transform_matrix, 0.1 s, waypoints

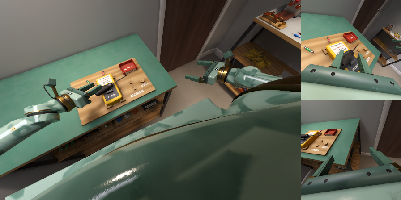R 350 -391 118, 82 35 -44, 40 -91 2, 110. L 469 99 124, 52 -75 -41, -74 -63 23, 42. Camera 125 -26 536, 37 -18 -91, -44 -90 0
right matrix: 0.396 0.403 0.825 0.350 0.194 -0.915 0.354 -0.391 0.897 0.020 -0.441 0.118; gripper: 0.110
left matrix: 0.432 -0.740 0.515 0.469 -0.180 -0.631 -0.755 0.099 0.884 0.233 -0.406 0.124; gripper: 0.042

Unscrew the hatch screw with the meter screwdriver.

right matrix: 0.398 0.398 0.827 0.350 0.192 -0.917 0.349 -0.391 0.897 0.020 -0.441 0.119
left matrix: 0.345 -0.820 0.457 0.472 -0.227 -0.546 -0.807 0.104 0.911 0.174 -0.374 0.117
